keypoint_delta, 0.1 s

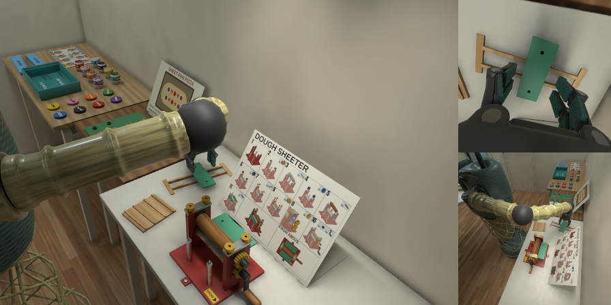R -77 843 1114, -1 100 -1, 87 1 49, 74. Base. Camera 913, 2 58 82, 100 -3 0

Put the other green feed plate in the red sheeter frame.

R500513501500500501500499501 B500500500
